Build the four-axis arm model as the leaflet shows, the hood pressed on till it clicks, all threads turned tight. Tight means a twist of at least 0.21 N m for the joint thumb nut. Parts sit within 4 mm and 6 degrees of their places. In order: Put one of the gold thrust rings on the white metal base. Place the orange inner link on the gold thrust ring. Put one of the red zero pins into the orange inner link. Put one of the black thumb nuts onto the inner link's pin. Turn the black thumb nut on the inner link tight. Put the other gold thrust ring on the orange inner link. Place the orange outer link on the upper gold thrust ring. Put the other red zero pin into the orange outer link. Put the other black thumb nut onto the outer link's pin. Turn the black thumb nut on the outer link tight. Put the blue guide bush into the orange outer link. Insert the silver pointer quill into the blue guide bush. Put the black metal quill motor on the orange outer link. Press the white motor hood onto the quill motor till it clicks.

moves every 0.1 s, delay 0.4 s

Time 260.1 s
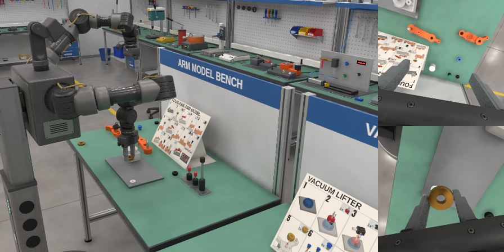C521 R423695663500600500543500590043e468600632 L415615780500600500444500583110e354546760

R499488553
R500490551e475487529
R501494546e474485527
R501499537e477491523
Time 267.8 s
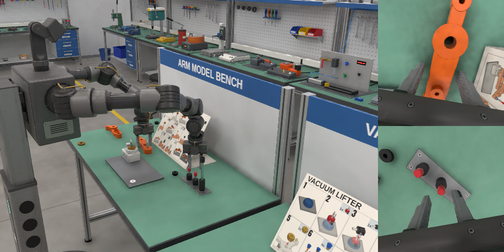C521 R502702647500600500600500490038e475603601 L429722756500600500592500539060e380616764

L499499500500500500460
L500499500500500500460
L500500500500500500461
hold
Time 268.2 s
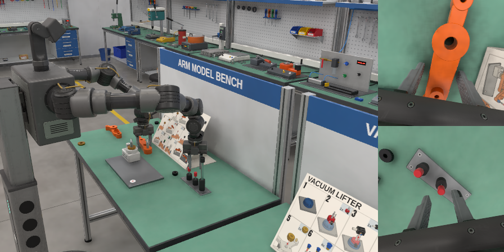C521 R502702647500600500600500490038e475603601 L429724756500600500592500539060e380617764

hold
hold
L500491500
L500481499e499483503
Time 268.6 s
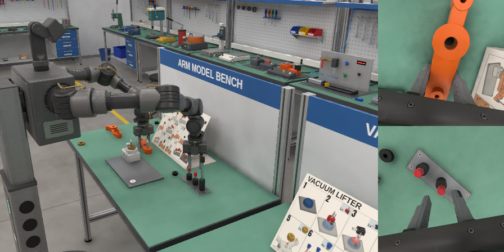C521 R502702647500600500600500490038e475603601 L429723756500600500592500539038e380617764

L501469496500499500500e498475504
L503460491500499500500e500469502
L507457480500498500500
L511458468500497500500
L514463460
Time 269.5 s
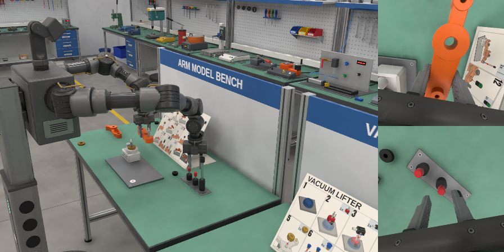C521 R502702647500600499600500490038e475603601 L433701746501600500591499542038e381602763

L489478450499497500500e508485482
L483482450500497500500e507486483
L478486451500497501500e507491484
L479491456e506496487
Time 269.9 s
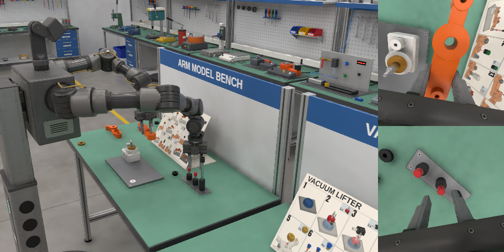C521 R503702647500600500600500490038e475603601 L437689727500600500589500546038e387595754

L482497465499498500500e506500487
L489505479
L495511492
L499509499
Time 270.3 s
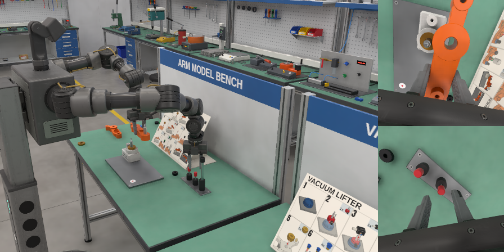C521 R502702647500600500600500490038e475603601 L430682706500600500587500550038e390590747

L500504500
hold
hold
hold
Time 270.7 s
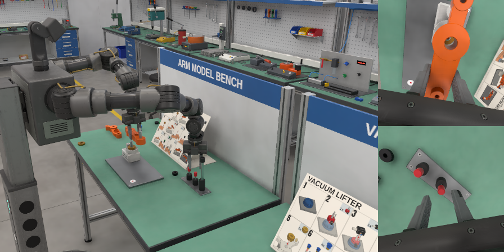C521 R502702647500600500600500490038e475603601 L426685698500600500586500551038e392591744

L499506501
L499514501
L499518500
L499517500
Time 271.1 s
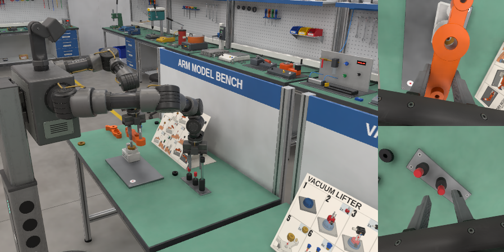C521 R502702647500600500600500490038e475603601 L426685698500600500586500551038e392592744

L500514500
L500511500
L500513500
L499516500
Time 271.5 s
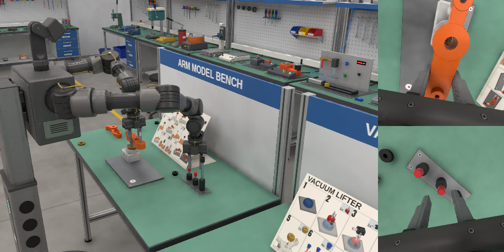C521 R502702647500600500600500490038e475603601 L426690699500600500586500551038e393596743

L499515500
L500510500
L500505500
hold
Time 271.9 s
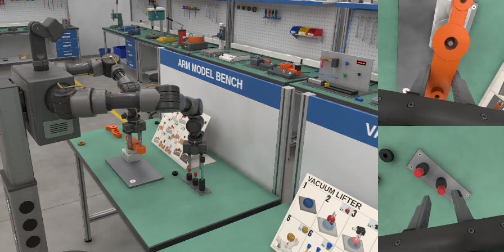C521 R502702647500600500600500490038e475603601 L426697699500600500586500551038e393600743

hold
hold
R500505500
R500511500
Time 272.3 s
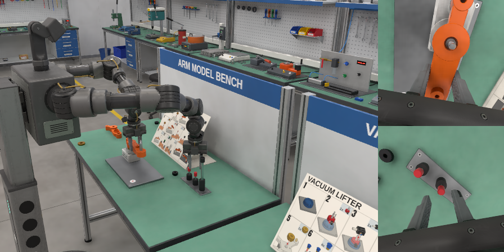C521 R502702647500600500600500490038e475603601 L426701699500600500586500551038e394604742

R500517500
R500520500
R500517499
R500512500
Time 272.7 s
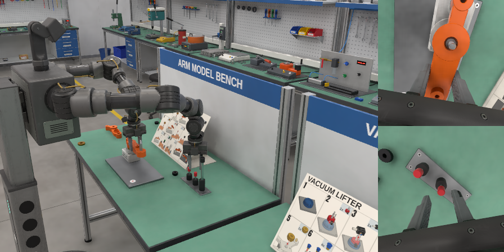C521 R502703647500600499599500490038e475604601 L426701699500600500586500551038e394604742

hold
hold
R499500500
R499500500501500500462 L499501500500500500514
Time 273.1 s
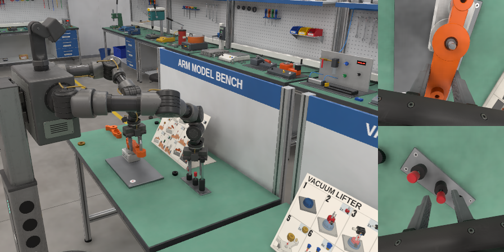C521 R503710646500600499600500490038e475609602 L426701699500600500586500551038e394604742

hold
hold
L500500500
hold
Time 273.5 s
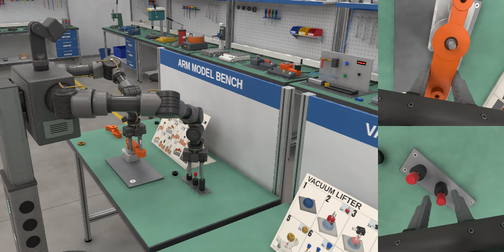C521 R502711647500600500600500490038e475610603 L426701699500600500586500551038e394604743

hold
hold
hold
R500491500 L500492500
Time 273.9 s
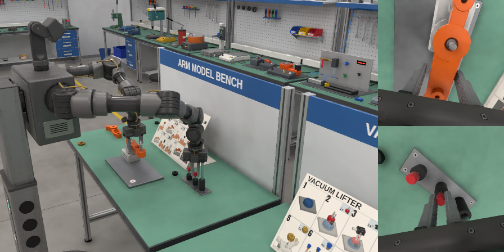C521 R502711647500600500600500490015e475610602 L426701699500600500586500551052e394604742

R500480500 L500482501
R499467501e500476497 L498470502e497476502
R496458502 L494463505e494470507
R490451508 L486462515500499500500
R481452515 L477469526
R472459524 L470483537
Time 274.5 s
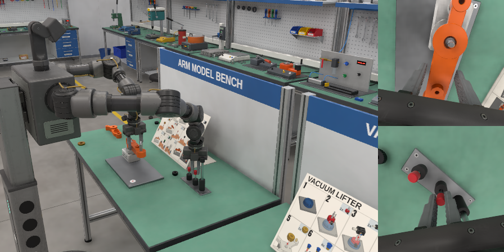C521 R503708647500600500600500490015e475607601 L426698699500600500586500551052e393602743

R463470531 L466497542
R458482536499499501500 L464504543500499501500e469498541
R457489537 L464506542
R456491537e494488532 L464506541
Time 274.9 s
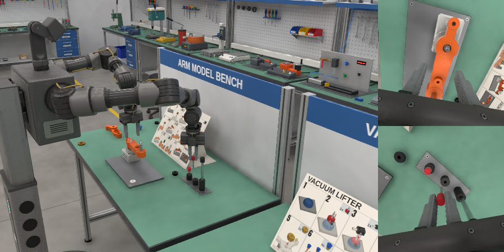C521 R499689649501600501600500490015e474595599 L421683704501600500586499552052e388590751

R456491536e491482535 L463507541500499500500
R455491537500499500500 L461508540500499500500
R455491537 L459510538
R455491537 L458511535500499501500
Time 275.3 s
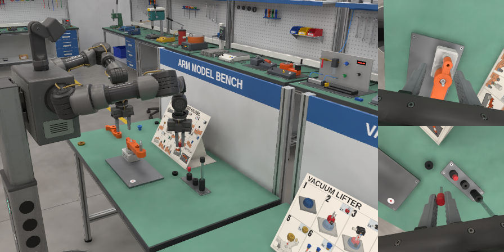C521 R482680663500600500600500491015e473589607 L406683722500600500585500552052e375589768

R456492536 L457512532
R456492536 L456514529e453510524
R456491536500499500500e478489540 L455515527501499500514e452510521
R456490536e474487541 L454515525e450512518
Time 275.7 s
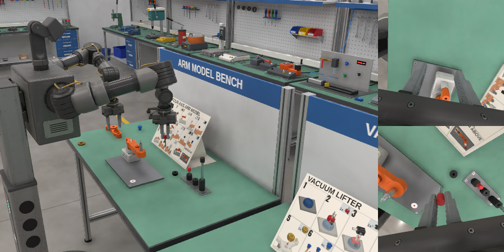C521 R466677677500600500600500492015e469584623 L392686736501600500585500553052e358592783

R456491536e473492539 L454516523500499500500e447514517
R456492536501499501500e472496538 L453517522e443515513
R457492536 L453517522e439515509
R457493536 L454517522500499500500e438515505
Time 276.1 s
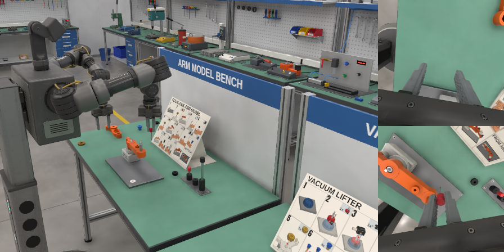C521 R445673694500600500600500492015e461582640 L372693751500600500584500554052e338596794

R458497534 L454517521e437513500
R467511526500499500500e481502518 L460517519e446514496
R480525516e483520521 L469518515501499500500e455516493
R493527507 L483517509
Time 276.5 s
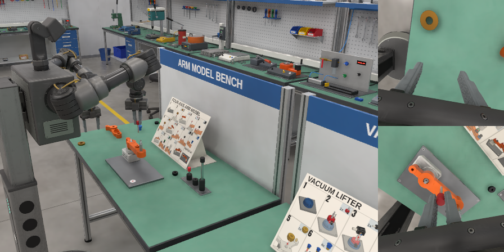C521 R429670708500600500600500493015e449579656 L354699760500600500583500555066e314602799

R499521502 L495515503
R502511499 L501509500
hold
L499500499500500500500
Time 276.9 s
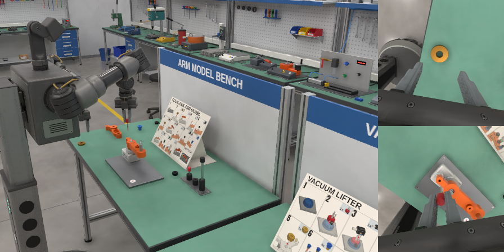C521 R413673721500600500600500494015e438582668 L335707769500600500583500556066e291609798

R499499500
hold
R501503500
R500509498
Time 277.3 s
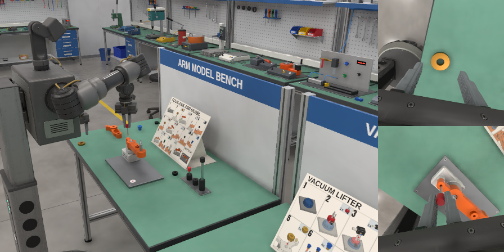C521 R413679721500600500600500494015e437587670 L334711770500600500583500556066e289611797

R499512498
R499511499
R500511500
R501514500
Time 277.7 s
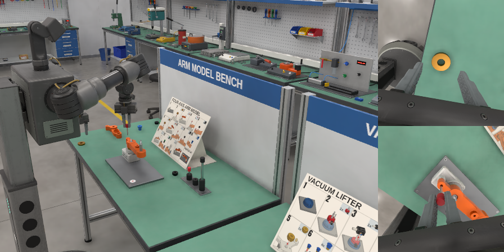C521 R413679721500600500600500494015e437587670 L333711770500600500583500556066e289611797

R500516500
R500515500
R500513500
R500512500
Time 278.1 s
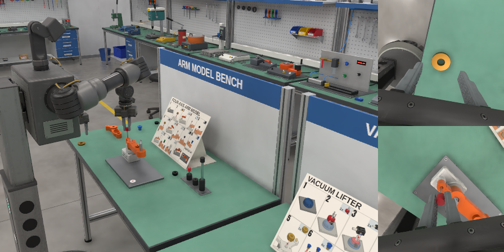C521 R413684721500600500600500494015e438590670 L333711770500600500583500556066e289611797

R500511500
R500509500
R500507500
hold
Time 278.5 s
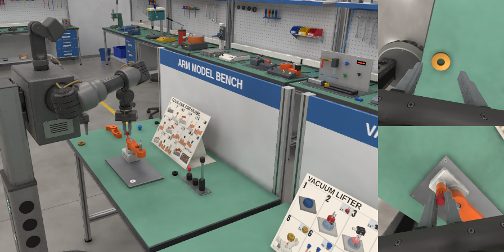C521 R413690721500600500600500494015e438595671 L334711770500600500583500556066e289611797

hold
hold
R500500500500500500515
hold
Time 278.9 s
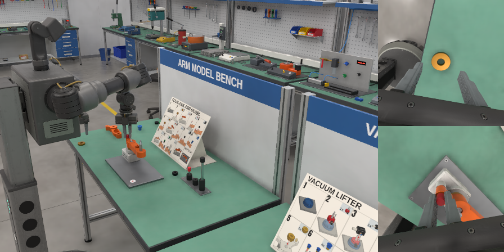C521 R413694721500600500600500494015e438598672 L334711769500600500583500556066e289611797

hold
hold
R500495500
R500488500
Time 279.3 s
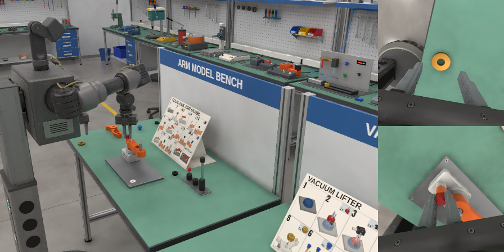C521 R413694721500600500600500494023e438598672 L334711770500600500583500556066e289611797

R503478499
R507469497500499500500
R519471492500497500500
R535482487500496500500
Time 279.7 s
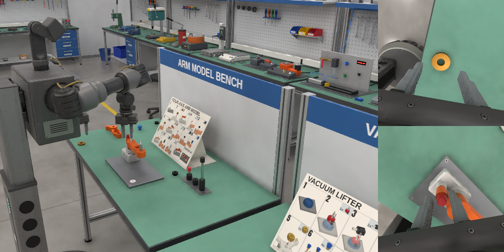C521 R413693721500600500600500494030e437598672 L334711770500600500583500556066e289611797

R547496483500495500500
R550504482500495500500
R550509481500495500500
R548511479500495500500
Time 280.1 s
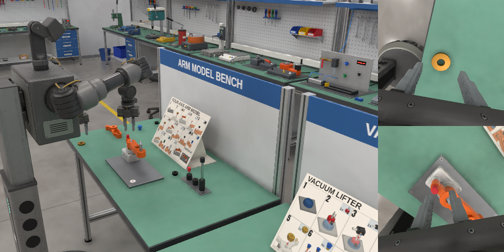C521 R418682719500600500600500497030e440590668 L333711770500600500583500556066e289611797

R545513476500495500500
R544514472500495500500
R541517469500495500522e519504473
R538519466500495499500
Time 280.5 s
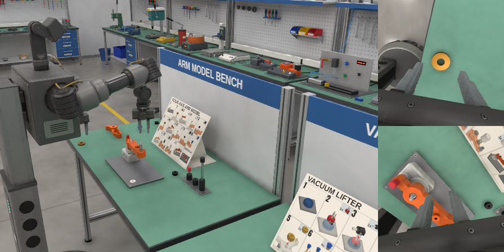C521 R439684711500600500600500504030e450589658 L334711770500600500583500556066e289611797

R534520465500495499500
R531521462500495500500
R529523461500495500500
R529523460500495500500
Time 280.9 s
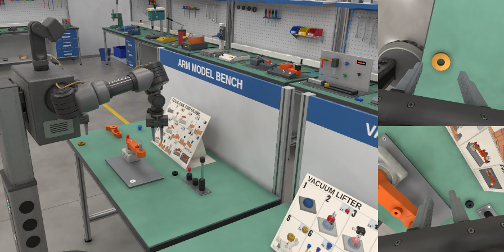C521 R457691699500600500599500512030e459591647 L334711769500600500583500556066e289611797

R525522465500495500500e513518470
R521522471500496500500e510521475
R514520482500497500500
R507518491
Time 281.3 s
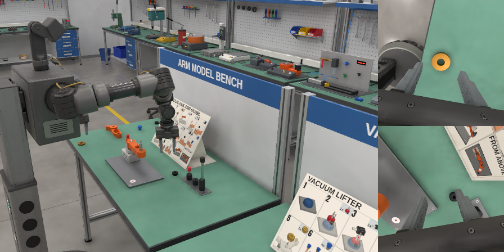C521 R468699686500600500598500518052e466595634 L333711770500600500583500556066e289611797

R502513498
R500506500500500499500
hold
hold
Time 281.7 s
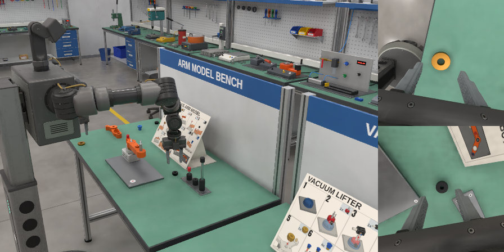C521 R477709673500600500597500524052e471602624 L334711769500600500583500556066e289612797

hold
R500506500
R500514500
R499523499
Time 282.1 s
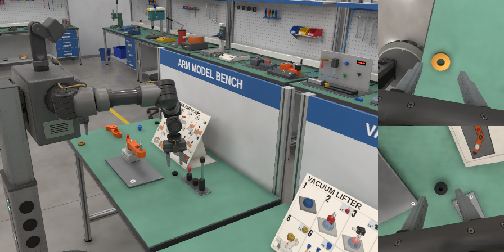C521 R477711673500600500597500524052e471605624 L334711770500600500583500556066e289612797

R500526499
R500523499
R501516500500500500500
R500508500
hold
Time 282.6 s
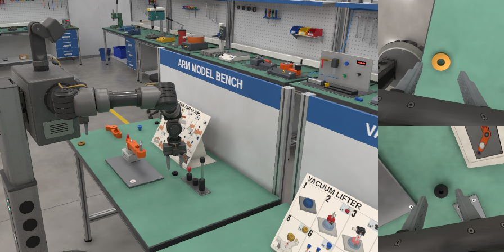C521 R477717673500600500597500524052e470609625 L333711770500600500583500556066e289612797

hold
R500500499500500500460
R500500500500500500460
R500500500500500500460
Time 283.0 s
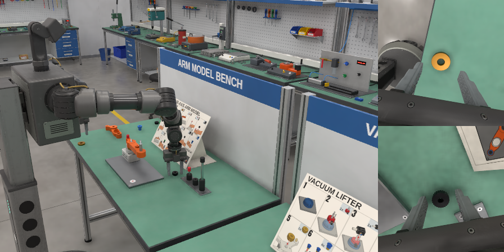C521 R478724673500600500597500524052e470614627 L334711770500600500583500556066e289612797

hold
R500500500500500500462
hold
hold
hold
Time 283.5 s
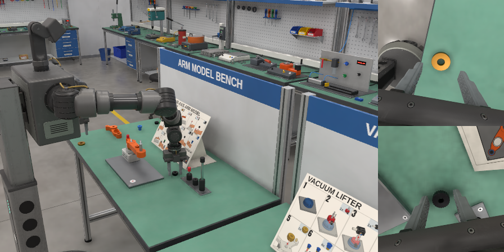C521 R478724673500600500597500524038e470614627 L334711769500600500583500556066e289612797

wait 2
R496494505500497500500
R491487511500493500500
R486479518500489500500
R482473523500485500500
R478468528500482500500
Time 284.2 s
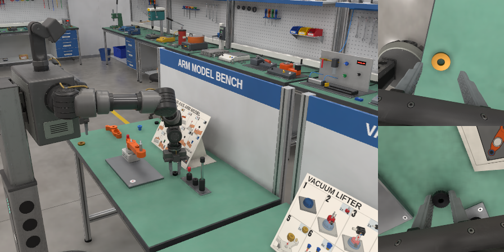C521 R478724673500600500597500524029e470614627 L334711770500600500583500556066e289612797

R477466529500482500500
R476465531500481500500
R475465529499481501500
R473467528499481501500
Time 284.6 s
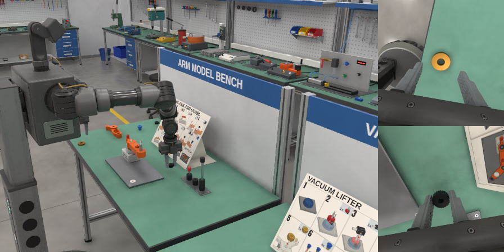C521 R471715681500600500591500542029e468608631 L334711770500600500583500556066e289612797

R469468527500481500500
R465472524500481500500
R461474521500481500500
R458477518500481500500
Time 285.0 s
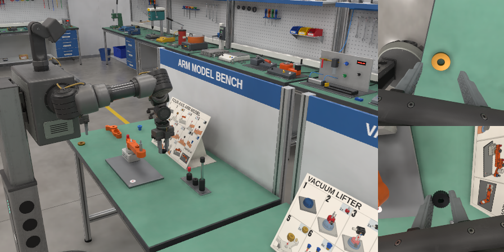C521 R462702692500600500578500562029e463598641 L334711770500600500583500556066e289612797

R456480515500481500500
R453483513500481501500
R454485511500481501500
R457490510500483500500
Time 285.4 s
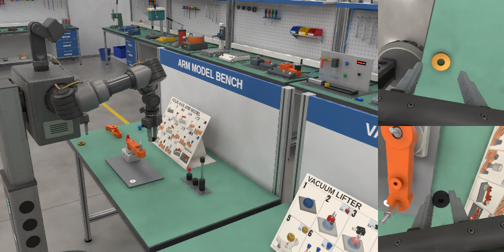C521 R446689703500600500556500583029e456588650 L334711770500600500583500556066e289612797

R463495508500485500500
R476504505500490500500
R490510502
R499509500500499501500
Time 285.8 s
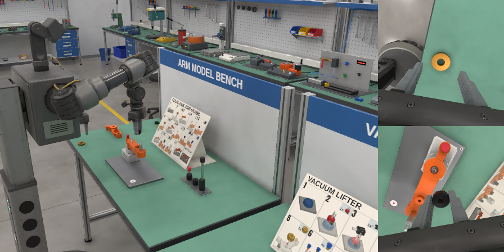C521 R427682708500600500531500595029e448582658 L333711770500600500583500556066e289612797

hold
hold
hold
hold
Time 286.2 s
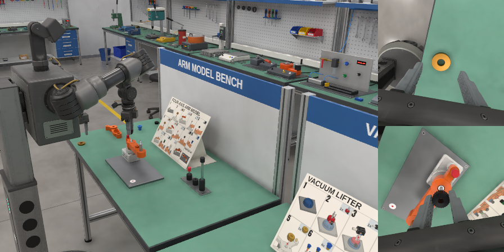C521 R418684710500600500519500598029e442582664 L333711770500600500583500556066e289612797

R500506500
R501512499
R501514499
R500512500
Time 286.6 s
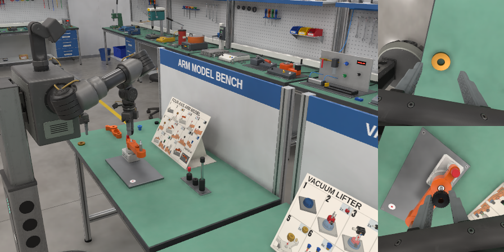C521 R419684710500600500519500598029e443582664 L334711769500600500583500556066e289612797

R500510500
R500508500
R500508499
R500507499
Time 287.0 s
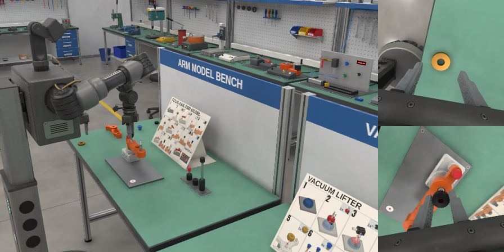C521 R419688710500600500519500598029e443585664 L334711770500600500583500556066e289612797

R500504500
hold
hold
hold
